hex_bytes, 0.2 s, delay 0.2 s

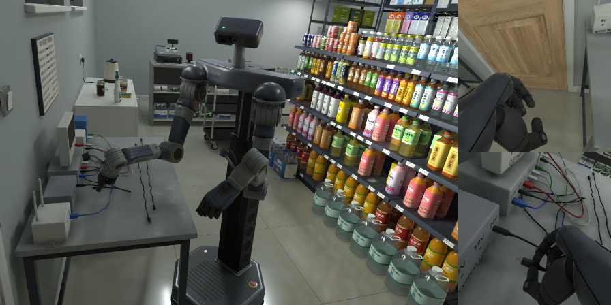R -479 714 1227, -31 95 -8, -23 1 97, 0, tips 19 35 105, 19 56 107, 7 45 62, -10 43 56, -22 41 51. L -13 597 937, -25 94 23, 66 -1 75, 9, tips 18 -30 106, 18 -64 108, 6 -44 74, -10 -40 66, -21 -40 59. Base. Camera 752, 4 37 93, 99 -10 0

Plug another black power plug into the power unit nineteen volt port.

8D080086C81A8137BEFFF8008197F37FF7E67F4800800800800800800800800800800800800800800800E7B800800800800800800800800800800800800800800800800800800
